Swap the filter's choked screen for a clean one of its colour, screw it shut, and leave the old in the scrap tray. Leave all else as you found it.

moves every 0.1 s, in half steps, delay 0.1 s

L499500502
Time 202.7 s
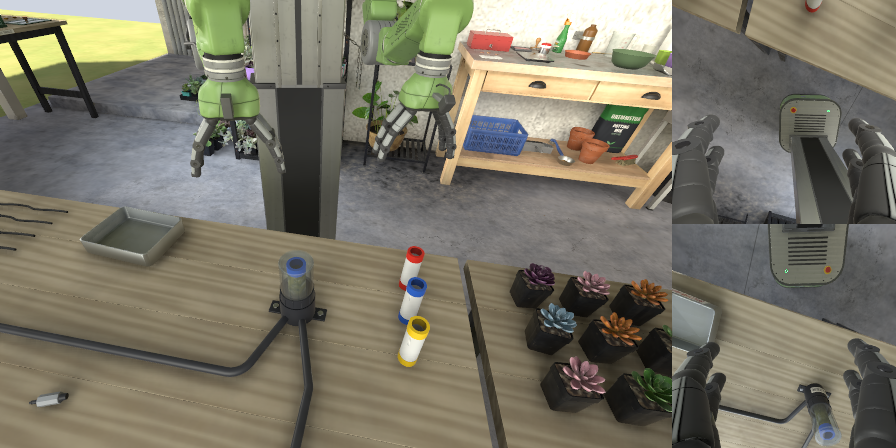C539 R459577381500600500598500518126t518426647i518574647m482574647r482426647e433542448 L543577403500600500402500482126t518574647i518426647m482426647r482574647e529541474

B501503495
R499498502 B505509482
B510518464
B515525449
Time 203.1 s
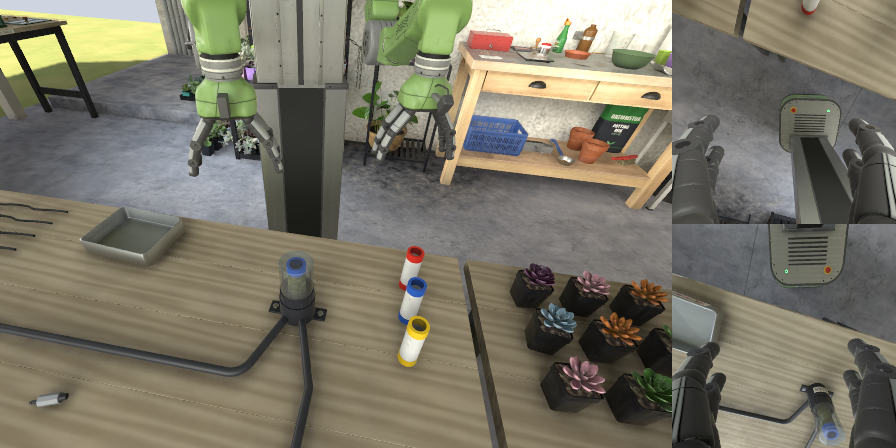C539 R457577381500600500599500515126t518426647i518574647m482574647r482426647e434542448 L542577401500600500401500485126t518574647i518426647m482426647r482574647e531541473

B518531438
B520533433
B520533433
B519530439
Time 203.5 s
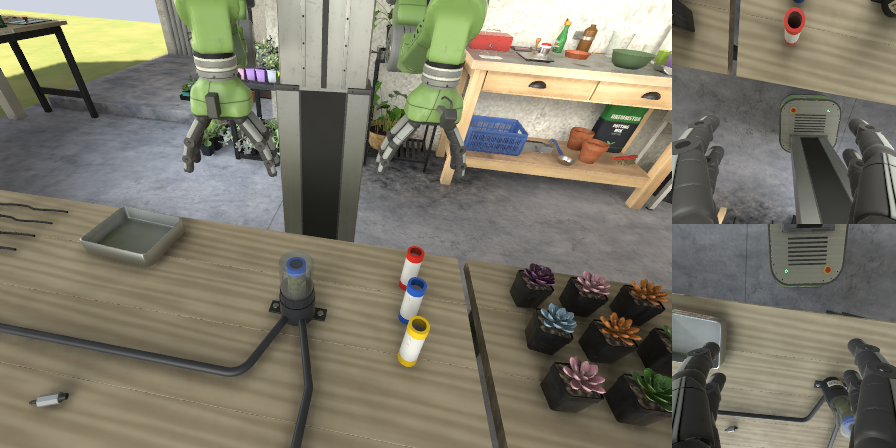C539 R455577381500600500600500497126t518426647i518574647m482574647r482426647e443542451 L543577385500600500400500503126t518574647i518426647m482426647r482574647e542541459

B515525450
B510517465
B504508483
hold
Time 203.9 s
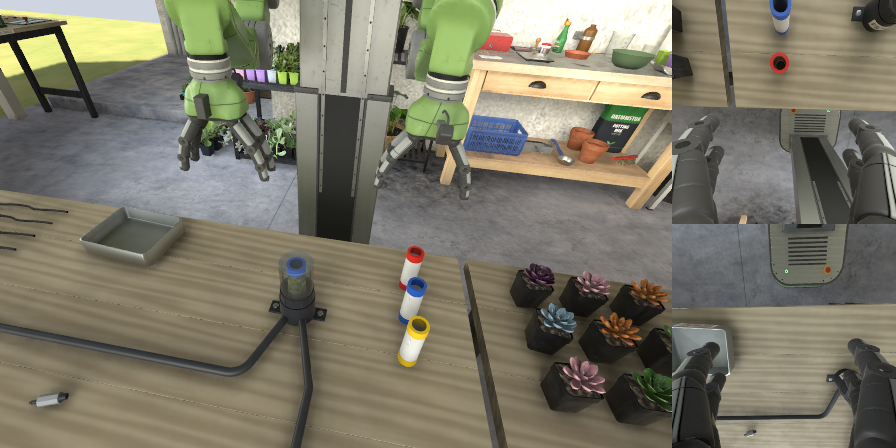C539 R453577380500600500599500484126t518426647i518574647m482574647r482426647e452542452 L540578372500600500401500516126t518574647i518426647m482426647r482574647e551541445

hold
hold
hold
hold
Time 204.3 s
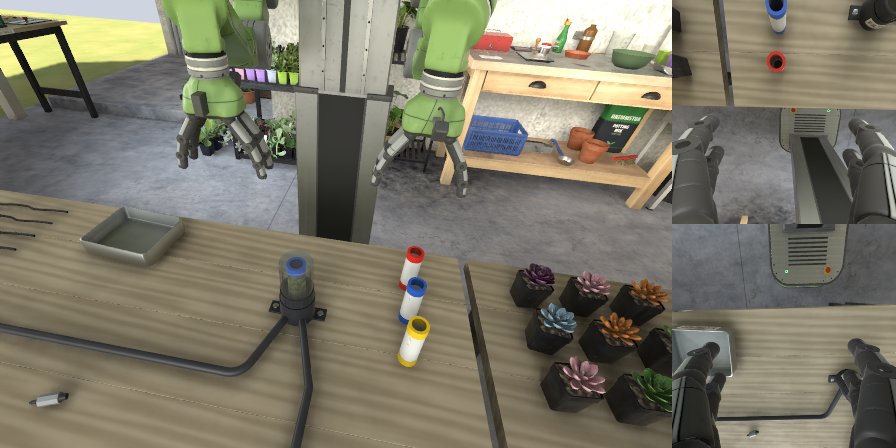C539 R452577381500600500599500484126t518426647i518574647m482574647r482426647e452542452 L539577374500600500401500516126t518574647i518426647m482426647r482574647e551541445

R493502481t500502500i500499500m500499500r500501500 L485500484500496500500t500498500i500502500m500502500r500498500
R480504464t500507500i500493500m500493500r500507500 L464500472500492500500t500493500i500507500m500507500r500493500
R463508443t500512500i500488500m500488500r500512500 L444500456500488500500t500488500i500512500m500512500r500488500
R453512427t500511500i500489500m500489500r500511500 L427500443500484500500t500489500i500511500m500511500r500489500
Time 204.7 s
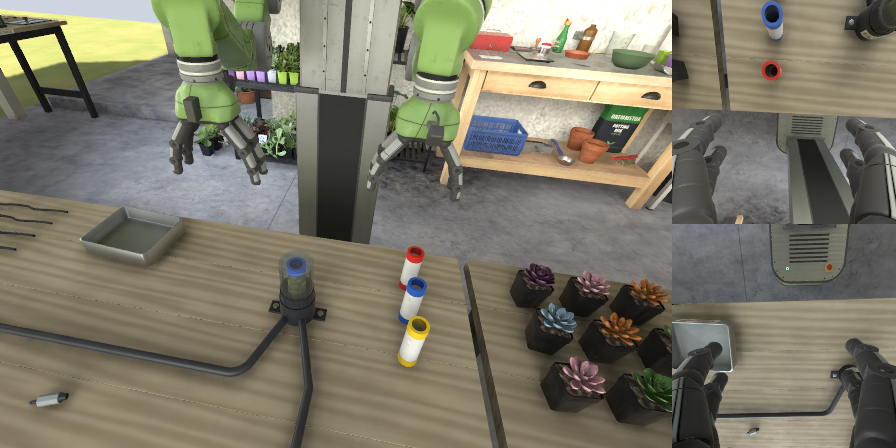C539 R450578376500600500599500484122t518431647i518569647m482569647r482431647e452543449 L535577369500600500401500512123t518569647i518431647m482431647r482569647e551541441

R447512415t500509499i500490499m500490499r500510499 L418498435500482500500t500491500i500511500m500511500r500489500
R446512413t500506500i500489500m500489500r500511500 L414498433499482502500t500494500i500511500m500511500r500489500
R448510413t500504500i500489500m500489500r500511500e481494418 L414498433497480501500t500495500i500511500m500511500r500489500
R452510420t500505500i500488500m500488500r500512500e481480427 L416498434497480501500t500495500i500511500m500511500r500489500
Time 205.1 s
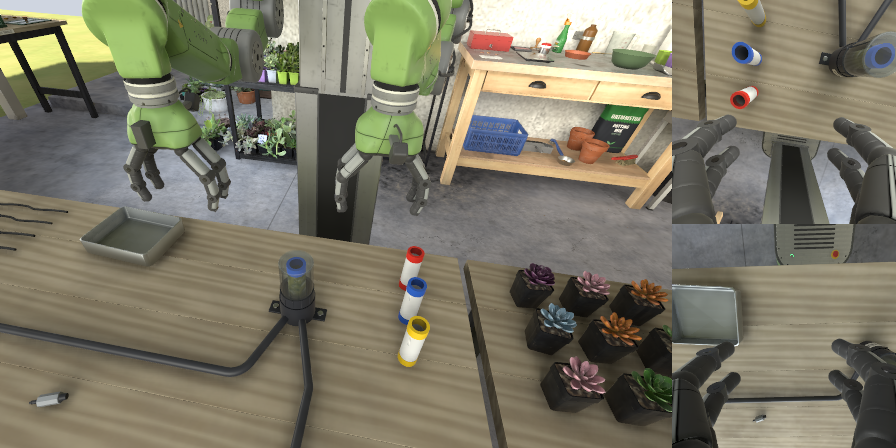C539 R439581358500600501599500484097t518443647i518555647m482555647r482445647e450543432 L518578356501600501400501499097t518558647i518445647m482445647r482555647e545542424

R461506437t500507500i500489500m500489500r500511500 L415496436497482501500t500494500i500511500m500511500r500489500e453490422
R472504456t500508500i500489500m500489500r500511500 L417498437498482504500t500492500i500511500m500511500r500489500e454478429
R484502477t500508500i500488500m500488500r500512500 L420504440498482504500t500492500i500505500m500505500r500495500e454478434
Rt500509500i500488500m500488500r500512500e497502492 L429514444496482503500t500491500i500505500m500505500r500495500e455492441
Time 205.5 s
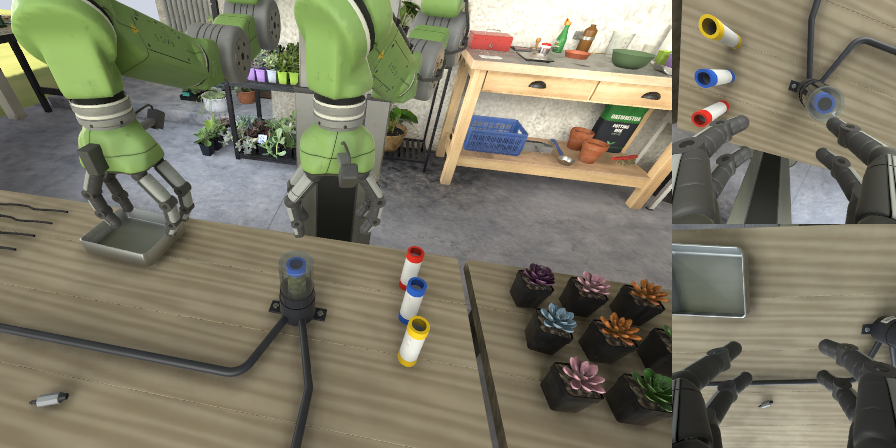C539 R432582345500600501599500484076t518451647i518542647m482542647r482458647e446540419 L500578342501600501401501486076t518550647i518458647m482458647r482542647e535539408

Rt500509500i500488500m500488500r500512500 L450524461497484501500t500491500
Rt500509500i500488500m500488500r500512500 L473532478497488501500t500500499i500507499m500507499r500493499
Rt500511500i500493500m500493500r500507500 L490522493t500489498i500522496m500522496r500478496
Rt500512500i500494500m500494500r500506500 L500508500t500499500i500501500m500501500r500499500
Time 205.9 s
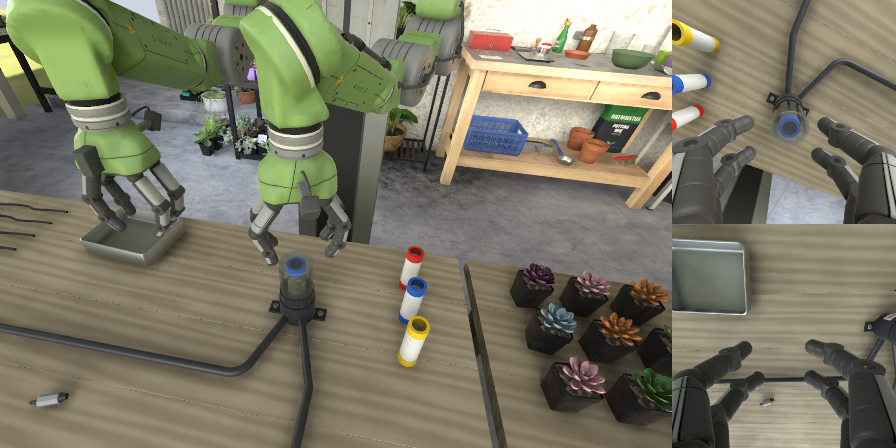C539 R431582345500600500599500484051t518462647i518528647m482528647r482472647e446540418 L490583334501600501403501476064t518543647i518463646m482463646r482537646e528539398

Rt500512500i500496500m500496500r500504500 Lt500497501i500494501m500494501r500506501
Rt500503500i500494499m500494499r500506499 L502500501499500502500t500502501
Rt500512496i500480493m500480493r500520493
Rt500504500i500499500m500499500r500501500 Li500498500m500498500r500502500
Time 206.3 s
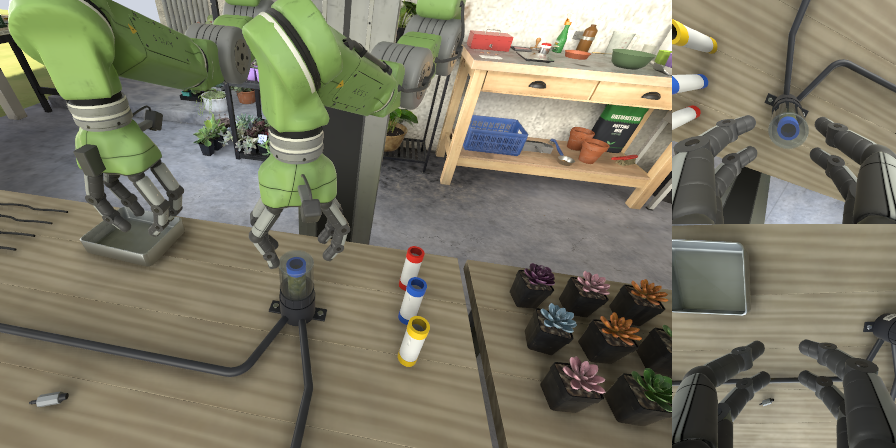C539 R431582345500600500599500484034t518473647i518523647m482523647r482477647e446540418 L490584334500600500403500476060t518539647i518463647m482463647r482537647e528541399

Rt500510498i500491497m500491497r500509497
Rt500498502i500510503m500510503r500490503 L503498504
R503496504
R502496505
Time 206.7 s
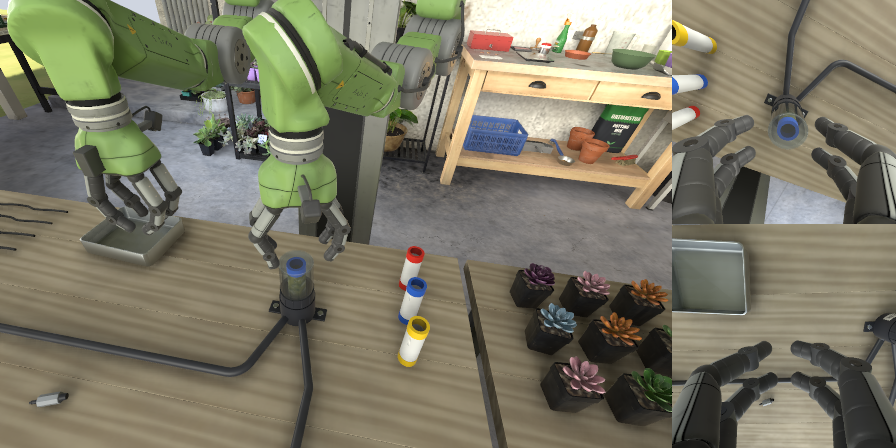C539 R431582345500600500599500484021t518480646i518517645m482517645r482483645e446540418 L490584334500600500403500476062t518539647i518461647m482461647r482539647e528541399

hold
hold
hold
L497506501500520500500t500499500i500501500m500501500r500499500
L494514504500542500500t500491498i500512498m500512498r500488498
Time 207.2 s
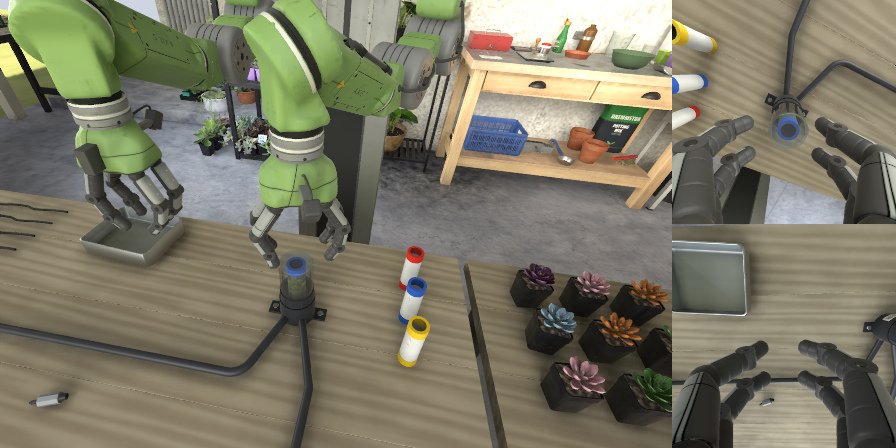C539 R431582345500600500599500484030t518477647i518523646m482523646r482477646e446540419 L491584334500600500403500476062t518539647i518461647m482461647r482539647e528541399

L494524504500568500500t500498500i500502500m500502500r500498500
L494528504500586500500t500493499i500509499m500509499r500491499
L496532503499596502500t500501501i500498501m500498501r500502501
L498534504499598502500i500498500m500498500
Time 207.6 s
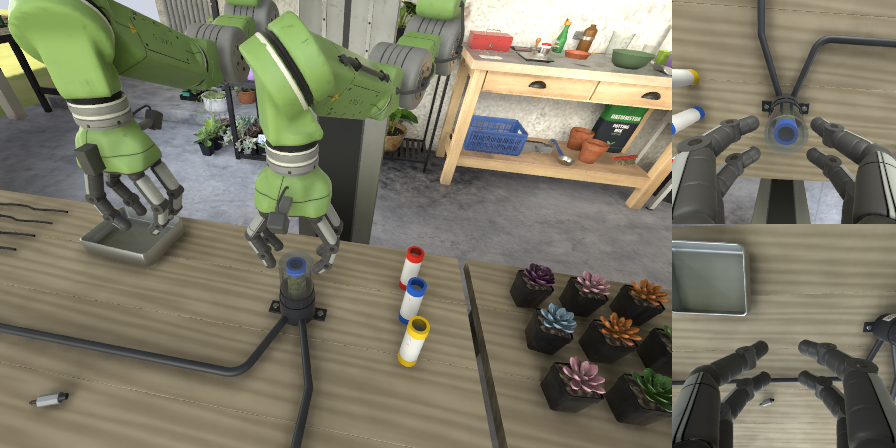C539 R431582345500600500599500484030t518477647i518523646m482523646r482477646e446540419 L489588334501600500402501521052t518534646i518467646m482467646r482533646e528541399

L501534503500596500500
L501532503500592500500i500498500m500498500r500502500
L502526501499578502500t500501500
L502520501499556502500
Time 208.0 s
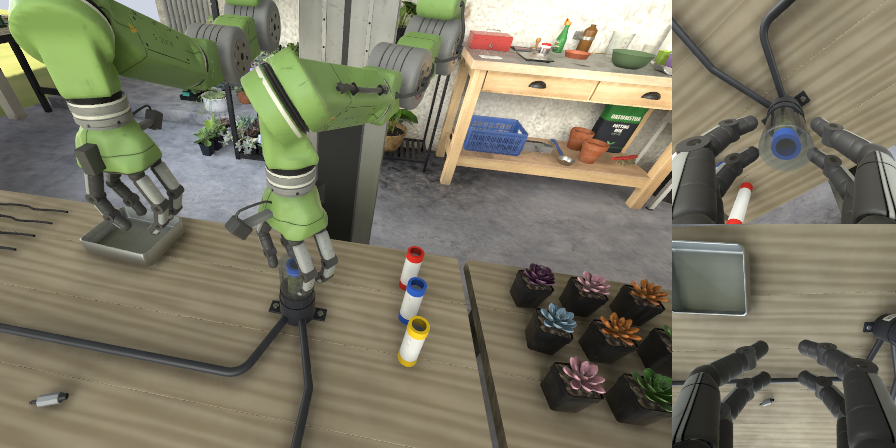C539 R431582345500600500599500484030t518477647i518523646m482523646r482477646e446540419 L489596334501600500438500579053t518534647i518465646m482465646r482534647e528541400

L502510501500530500500
hold
L501498503
hold
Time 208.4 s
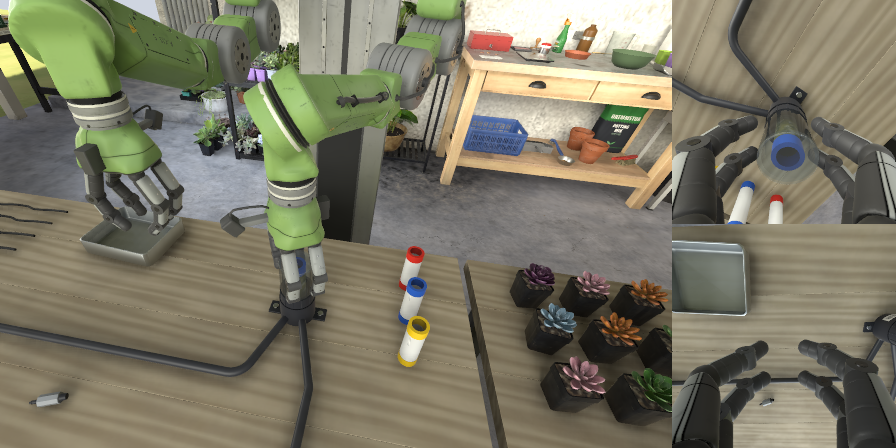C539 R431582345500600500599500484030t518477647i518523646m482523646r482477646e446540419 L489599334500600500462500592054t518535647i518465646m482465646r482535647e528541400

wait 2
L501498503
L503498504
hold
L501498503
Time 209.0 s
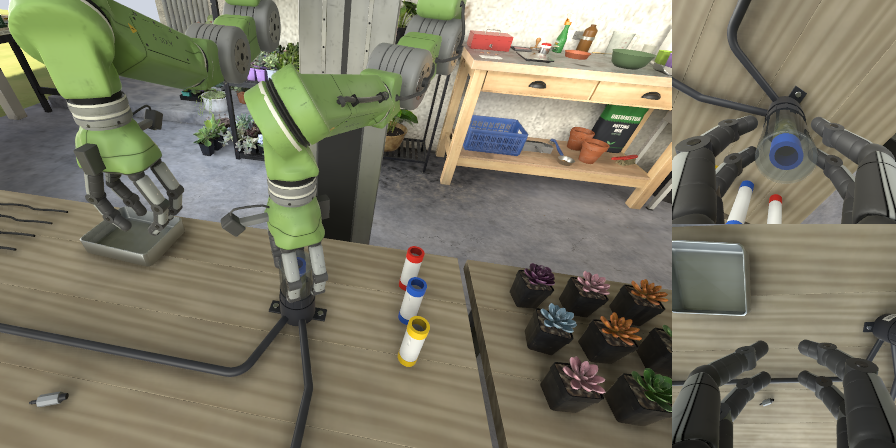C539 R431582345500600500599500484030t518477647i518523646m482523646r482477646e446540419 L489599335500600500461500592054t518535647i518465646m482465646r482535647e528541400

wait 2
L501498503t500494500i500505500m500505500r500494500
Lt500490500i500510500m500510500r500490500
L500498504t500492498i500512498m500512498r500488498
Lt500498500i500501500m500501500r500498500
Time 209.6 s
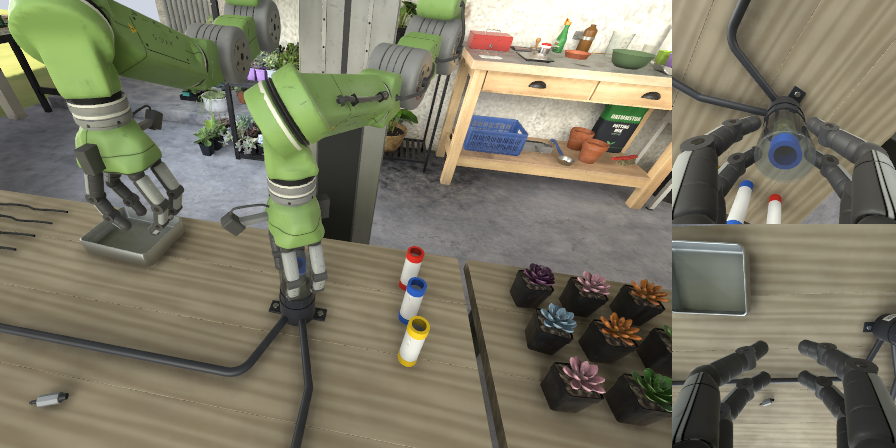C539 R431582345500600500599500484030t518477647i518523646m482523646r482477646e446540418 L489598335500600500461500592042t518528647i518471647m482471647r482529647e528541401

L501498503t500497499i500503499m500503499r500496499
Lt500485496i500520494m500521494r500479494
Lt500474490i500536485m500537485r500463484
L501498503500494500500t500470487i500542480m500543479r500457479
L501496503500474500500t500474489i500537483m500539482r500462482
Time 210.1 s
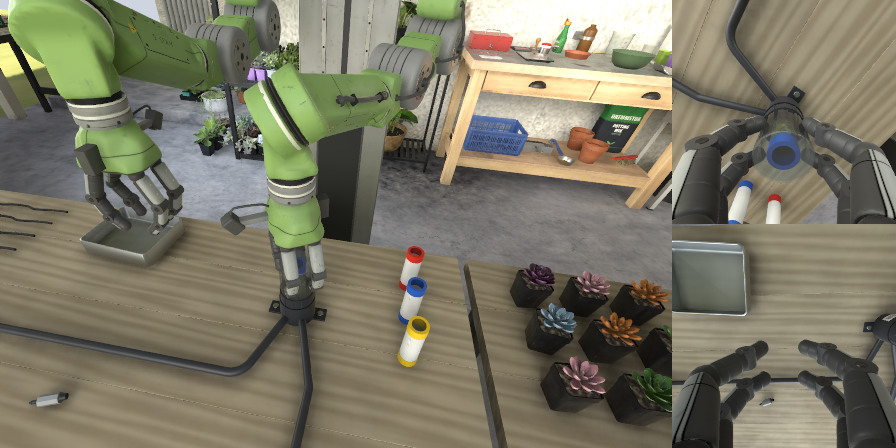C539 R431582345500600500599500484030t518477647i518523646m482523646r482477646e446540419 L488599335500600500461500592034t519525646i518475646m482473646r482526646e528541401

L501496503499448502500t499478491i500532486m500534485r500467485
L501496503499416502500t499481493i500528489m500530488r500471488
L501496503500390500500t499483494i500525491m500527490r500474490
L501496503500378500500t499485495i500524492m500525491r500476491
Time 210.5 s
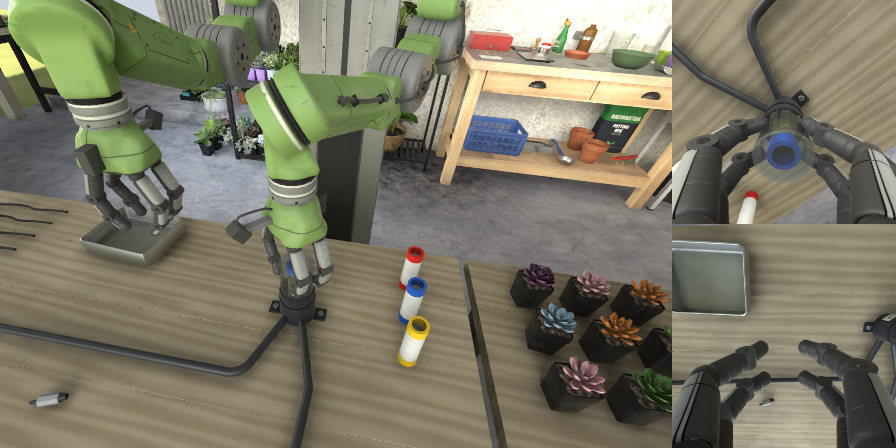C539 R431582345500600500599500484030t518477647i518523646m482523646r482477646e446540419 L488599335500600500439500580033t519524646i518475646m482474646r482526646e529543401

L501496503500378500500t499486495i500522492m500524492r500477492
L501496503500378500500m500523492r500478492
L501496503500378500500t499486496i500521493m500522493
L501496503500378500500t499487496r500478493
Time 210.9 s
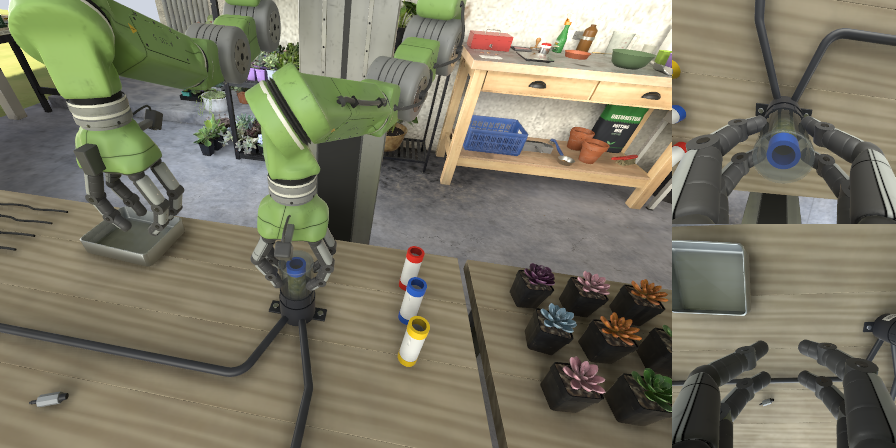C539 R431582345500600500599500484030t518477647i518523646m482523646r482477646e446540419 L489598335500600500400500506034t519524646i518475646m482473646r482526646e528547400

L500496504500378500500
L500498504500378500500i500520493r500479493
L498498504500378500500m501521493
L499496502500378500500
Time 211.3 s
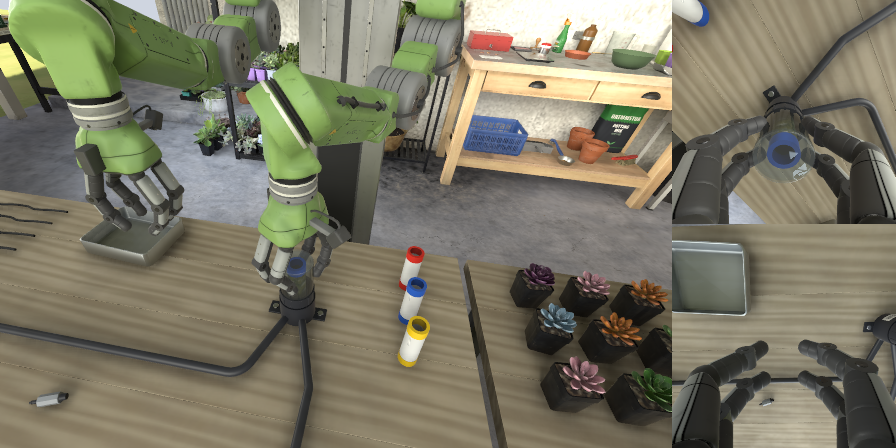C539 R431582345500600500599500484030t518477647i518523646m482523646r482477646e446540419 L489598335500600500441500419034t519525646i518475646m482474646r482526646e528551400

L499496502500378500500
L499498502500378500500
L499496502500378500500
L499496502500380500500t499487496i501519494m501521493r501479493
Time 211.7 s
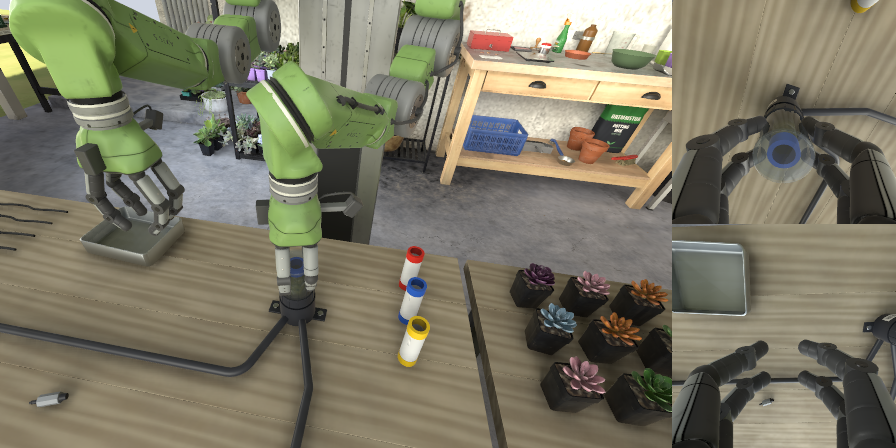C539 R431582345500600500599500484030t518477647i518523646m482523646r482477646e446540419 L489598335500600500525500403034t519525646i518475646m482474646r482526646e528554399

L499498502500380500500
L499498502500378500500
L499496502500378500500
L499496502500380500500
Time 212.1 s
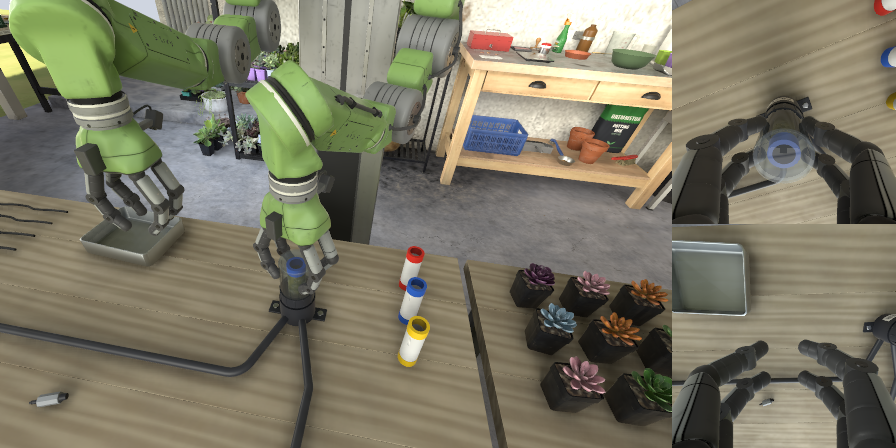C539 R431582345500600500599500484030t518477647i518523646m482523646r482477646e446540419 L489598335500600500591500458034t519525646i518475646m482474646r482526646e527557399

L500498500500378500500i501519494m501520493r501480493
L500498500500378500500
L500496500500378500500
L502498501500378500500i501519494m501520494r501479493
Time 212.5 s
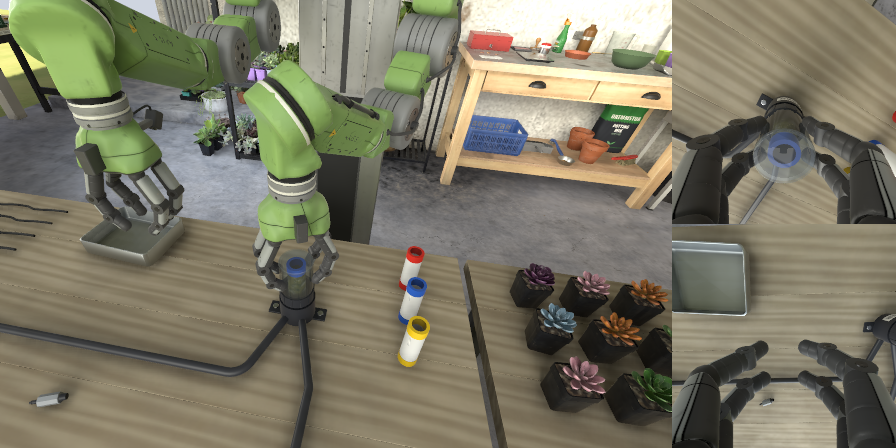C539 R431582345500600500599500484030t518477647i518523646m482523646r482477646e446540419 L489598335500600500590500543034t519525646i518475646m482474646r482527646e527559398

L502498501500378500500i501519494m501520494r501479493
L502496501500380500500i501519494m501521494r501479493e503500499
L501496503500378500500i501519494m501521494r501479494
L501498503498378499500i501519494m501521493r501479493
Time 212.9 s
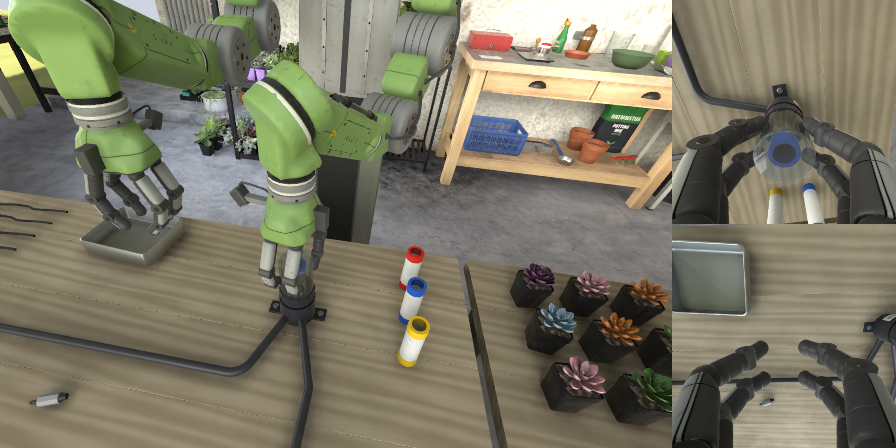C539 R431582345500600500599500484030t518477647i518523646m482523646r482477646e446540419 L488598335500600500535500594034t519525646i518475646m482474646r482527646e526561397

L501498503498386499500i501519494m501520493r501479493
L501498503500428500500i501519494m501520493r501480493
Li501519494m501520493r501480493
L501498503500496500500t499488496i501519494m501520494r501480494
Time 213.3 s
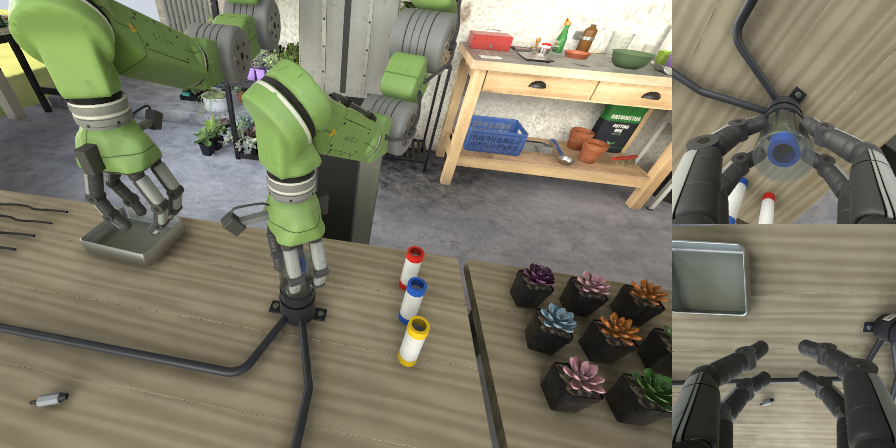C539 R431582345500600500599500484030t518477647i518523646m482523646r482477646e446540419 L488598335500600500452500588034t519525646i518475646m482474646r482526646e526562397

Li501519494m501520494r501480494
Lt499490497i501514496m501515496r501485496
Lt500497499i500505499m500505499r500495499
Lt500501500i500499500m500499500r500501500
Lt500501500i500499500m500499500r500501500
Lt500502500i500499500m500499500r500502500
Lt500502500i500498500m500498500r500502500
L504498502499510502500t500503500i500498500m500498500r500503500
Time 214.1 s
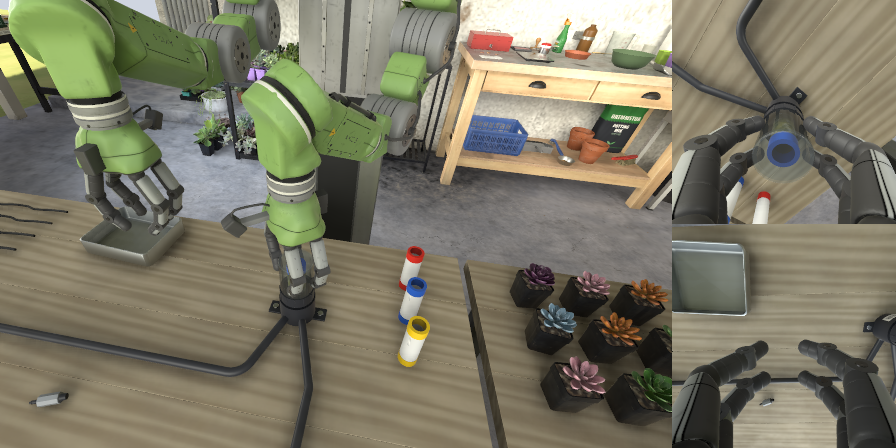C539 R431582345500600500599500484030t518477647i518523646m482523646r482477646e446540419 L488598335500600500451500587038t519527646i518473646m482471646r482529647e526562397

L504498502499548502500i500498500m500498500
L503498504500590500500m500499500r500501500
L501498503500612500500i500499500
L501498503500618500500t499501500i500499500
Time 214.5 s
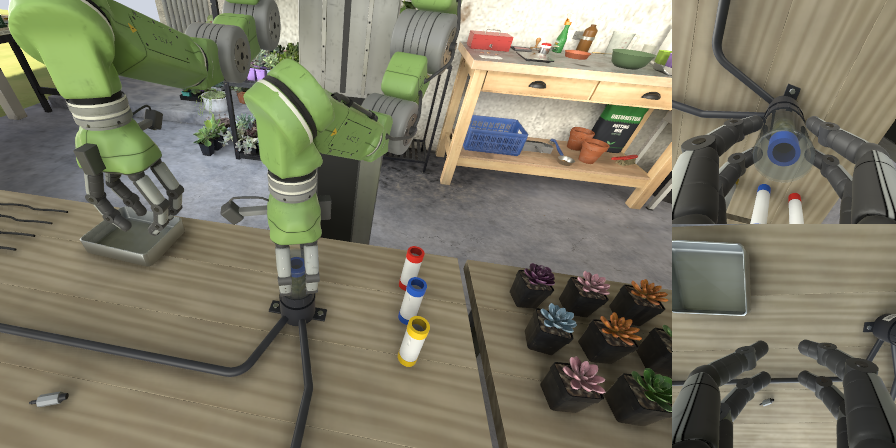C539 R431582345500600500599500484030t518477647i518523646m482523646r482477646e446540419 L489598335500600500492500600043t519530646i518470646m482469646r482531647e526561397

L502498501500618500500
L502498501500618500500
L502498501500618500500i500499500
L501498503500616500500
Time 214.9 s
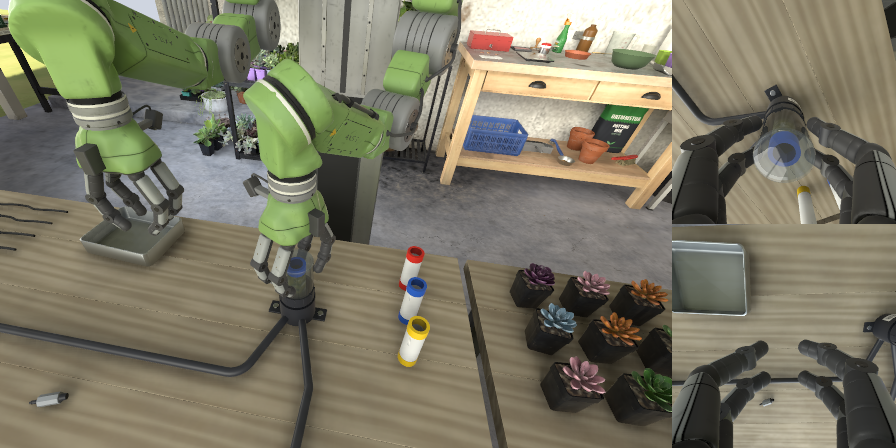C539 R431582345500600500599500484030t518477647i518523646m482523646r482477646e446540419 L489598335500600500570500571045t518530646i518470646m482469646r482531647e527560398

L501500503500616500500
L502498501500618500500
L501498503500618500500
L501498503500618500500
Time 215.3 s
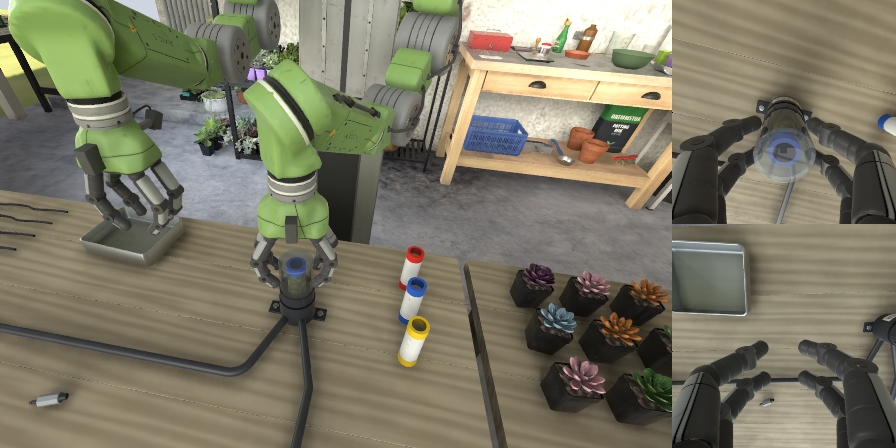C539 R431582345500600500599500484030t518477647i518523646m482523646r482477646e446540419 L489598335500600500600500505045t518530646i518469646m482469646r482531647e527558398

L501500503500616500500
L502498501500616500500
L502498501500618500500
L502498501499618502500
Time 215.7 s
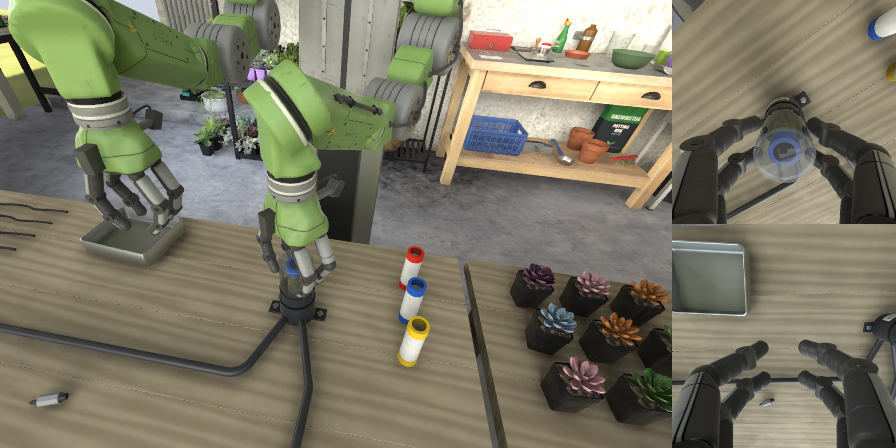C539 R431582345500600500599500484030t518477647i518523646m482523646r482477646e446540419 L489598335500600500569500428045t518530646i518469646m482469646r482531647e527555399

L501498503500616500500
L501498503500616500500
L501498503500618500500
L501498503499618502500
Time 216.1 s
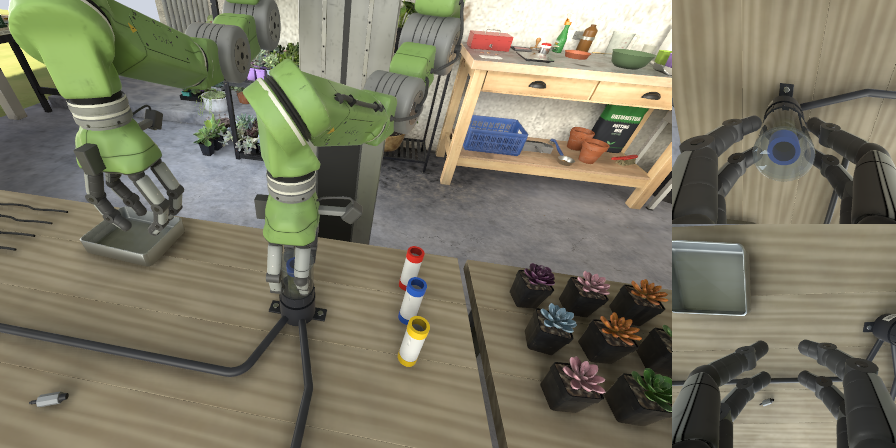C539 R431582345500600500599500484030t518477647i518523646m482523646r482477646e446540419 L489598335500600500481500402045t518530646i518469646m482469646r482531647e527552399

L502498501499618502500
L504500502500618500500
L502498501500616500500
L501498503500616500500
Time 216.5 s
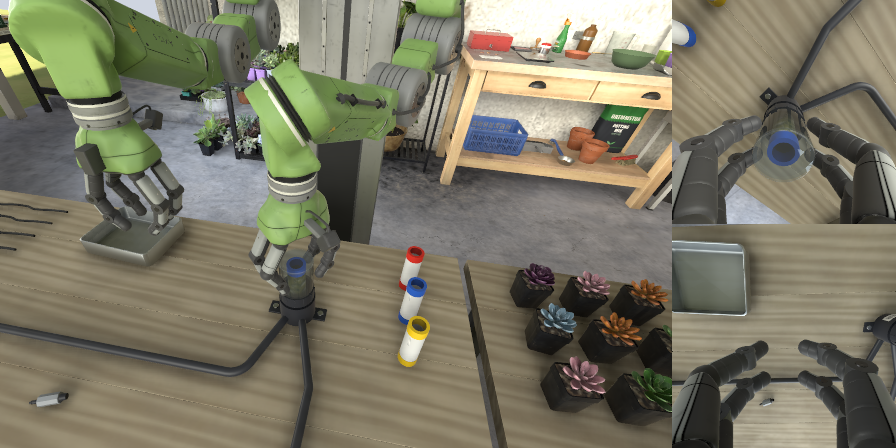C539 R431582345500600500599500484030t518477647i518523646m482523646r482477646e446540419 L489598335500600500419500441045t518530646i518469646m482469646r482531647e528549400

L501498503500616500500
L501500503499618502500
L501498503499618502500
L502498501500618500500
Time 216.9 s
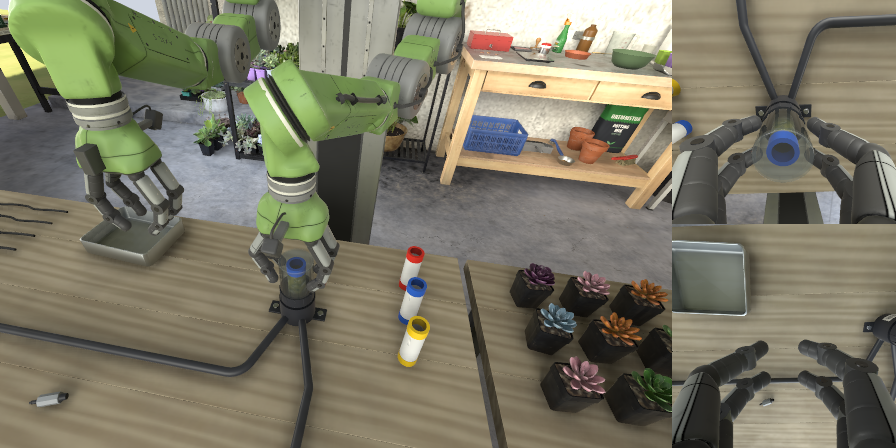C539 R431582345500600500599500484030t518477647i518523646m482523646r482477646e446540419 L488598335500600500405500532045t518530646i518469646m482469646r482531647e528545401

L502498501500618500500
L502500501500610500500
L501498503500570500500
L501498503
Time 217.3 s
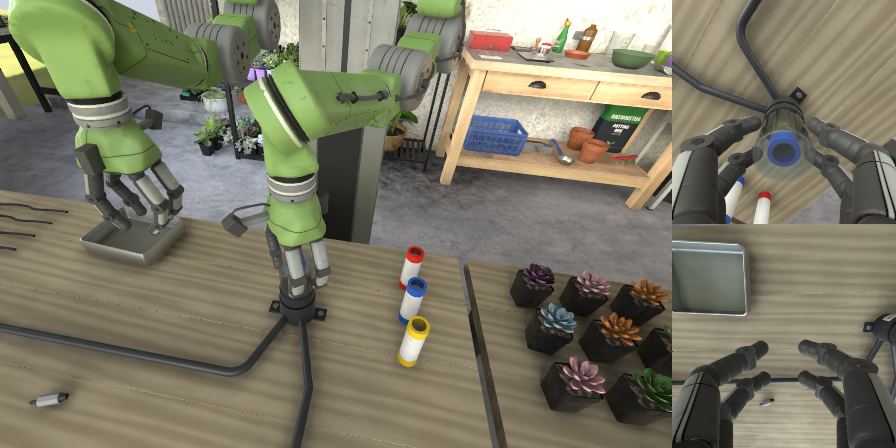C539 R431582345500600500599500484030t518477647i518523646m482523646r482477646e446540419 L489598335500600500457500590045t518530646i518469646m482469646r482531647e528542401

hold
hold
Lt500498500i500502500m500503500r500497500
Lt500496500i500505500m500505500r500495500
Lt500496500r500495500
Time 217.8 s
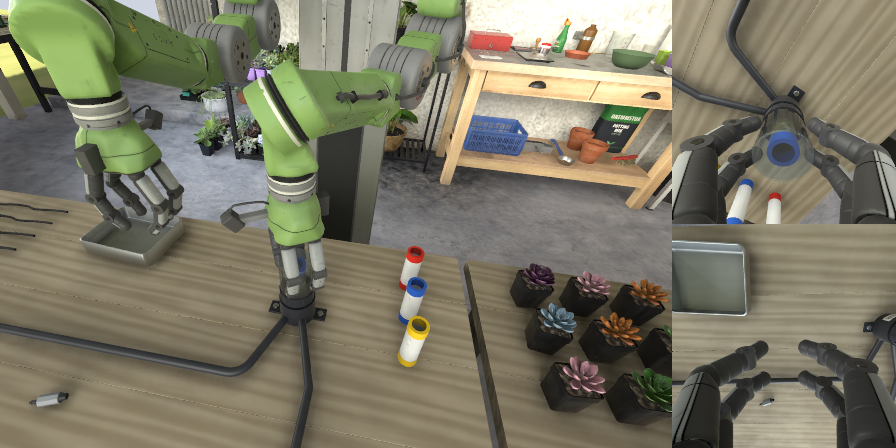C539 R431582345500600500599500484030t518477647i518523646m482523646r482477646e446540419 L489598335500600500461500592045t518530646i518469646m482469646r482531647e528541401

L502498501499496502500t500496500i500504500m500504500r500496500
L501498503499474502500t500495499i500508498m500509498r500492498
L501498503500448500500t500484495i500523492m500524492r500476492
L501498503500418500500t500475490i500536484m500537483r500463483
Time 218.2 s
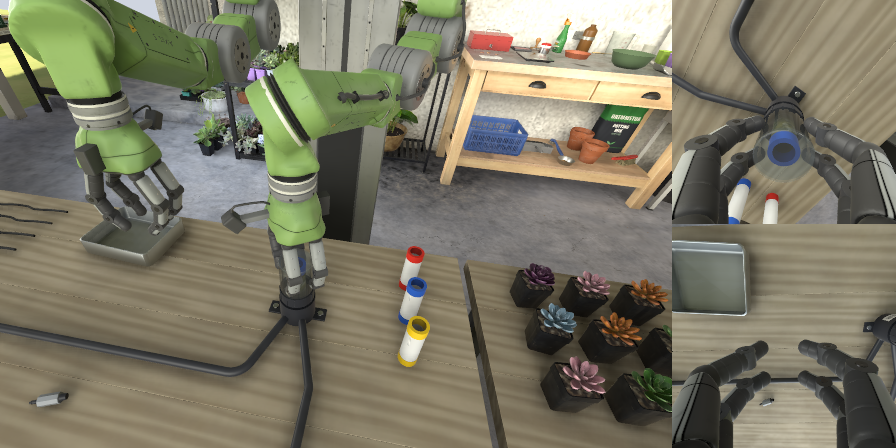C539 R431582345500600500599500484030t518477647i518523646m482523646r482477646e446540419 L489598335500600500455500589038t518527646i518473647m482472647r482527647e529542401

L502498501500394500500t500477491i500534486m500535485r500466485
L501496503500382500500t500480492i500530488m500531487r500470487
L501496503500378500500t500482494i500527490m500528489r500473489
L501496503500378500500t499484494i500525491m500526490r500474490
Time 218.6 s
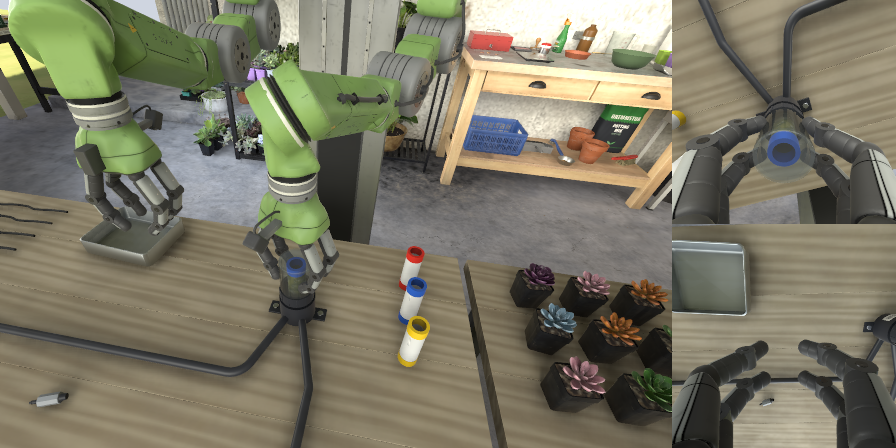C539 R431582345500600500599500484030t518477647i518523646m482523646r482477646e446540419 L489598335500600500408500539034t519525646i518475646m482475646r482525646e528545401

L501496503500378500500t499485495i500524492m500525491r500476491
L501496503500378500500i500523492m500524491
L501496503500378500500m500523492r500477492
L501498503500378500500
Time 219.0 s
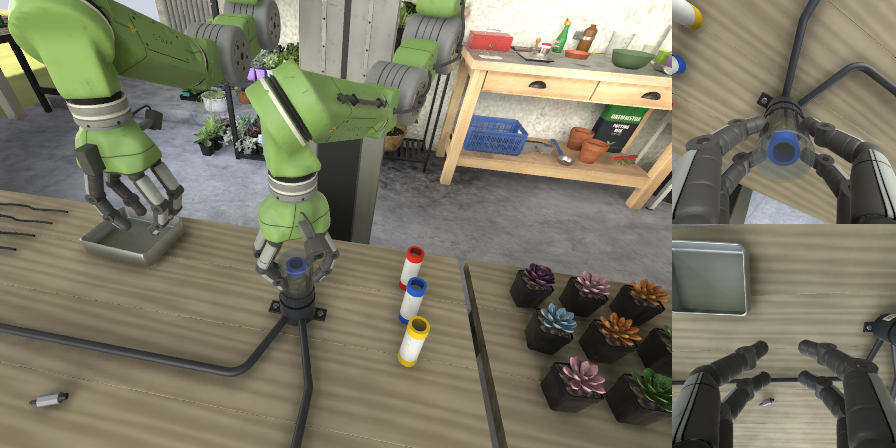C539 R431582345500600500599500484030t518477647i518523646m482523646r482477646e446540419 L489598335500600500407500463035t519525646i518475646m482474646r482525646e528549400

L501498503500378500500
L501498503500378500500
L501498503500378500500
L501498503501378498500t500486495i500522492
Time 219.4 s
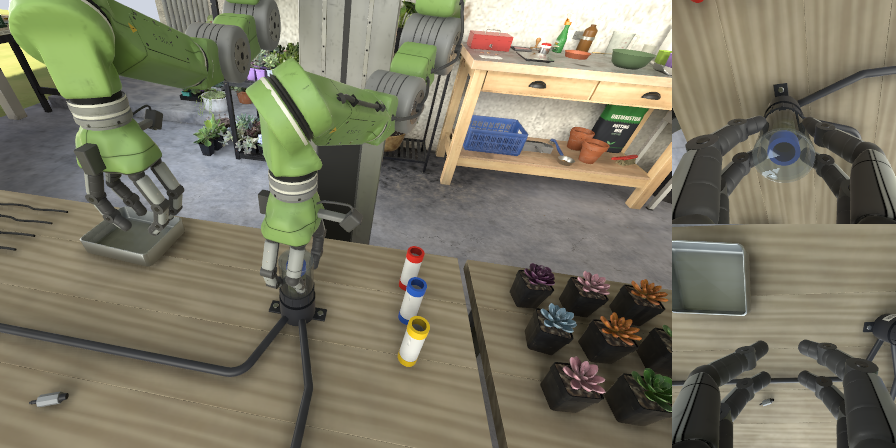C539 R431582345500600500599500484030t518477647i518523646m482523646r482477646e446540419 L489598335500600500481500402035t519525646i518475646m482474646r482525646e528552400

L501496503500378500500
L501496503500378500500
L501498503500378500500
L501498503500378500500
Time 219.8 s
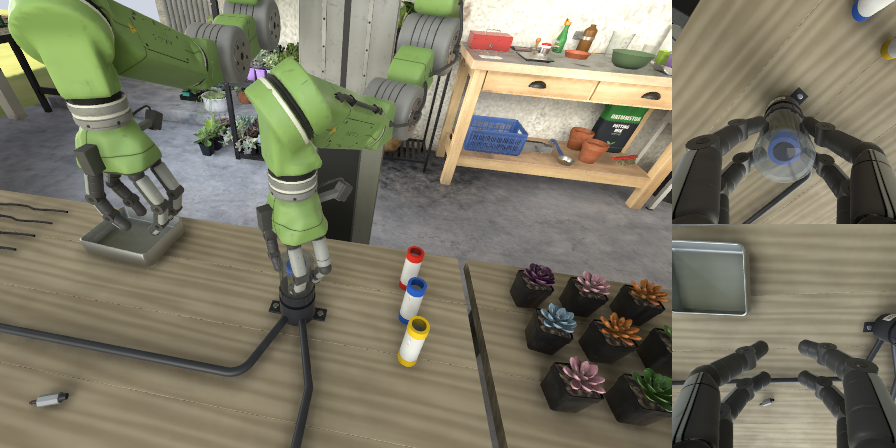C539 R431582345500600500599500484030t518477647i518523646m482523646r482477646e446540419 L489597335500600500555500416035t519525646i518475646m482475646r482525646e527555399

L501496503500380500500
L501498503500380500500
L501498503500378500500
L501496503500378500500
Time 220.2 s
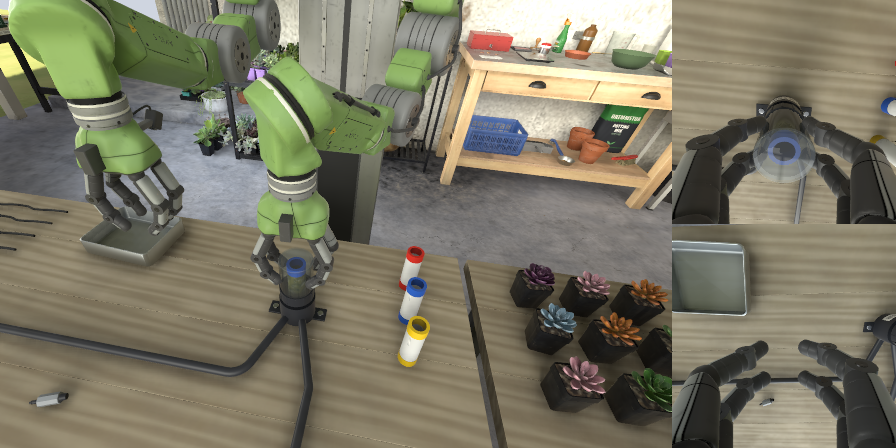C539 R431582345500600500599500484030t518477647i518523646m482523646r482477646e446540419 L489597335500600500600500500035t519525646i518475646m482475646r482525646e527558398

L501498503500378500500
L501498503499378502500
L501496503499378502500
L501496503500378500500
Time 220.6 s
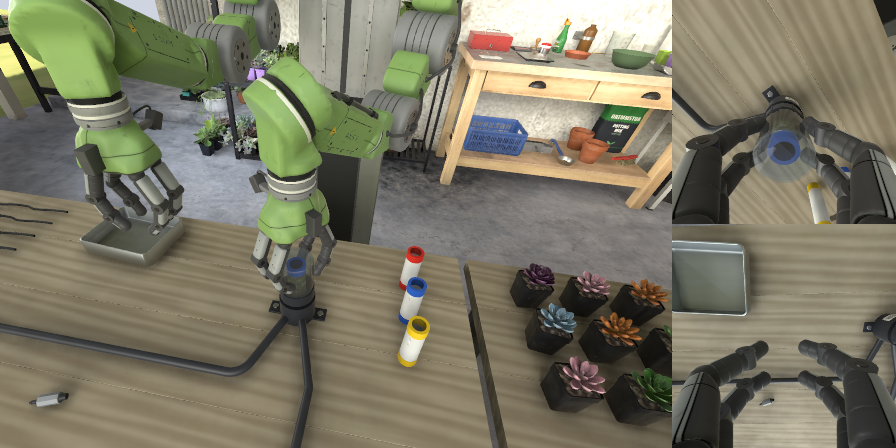C539 R431582345500600500599500484030t518477647i518523646m482523646r482477646e446540419 L489597335500600500564500577035t519525646i518475646m482475646r482525646e526560398

L501498503500378500500
L501498503500378500500t499485495i501523492m501524491r501476491
L501496503500388500500
L501498503500428500500
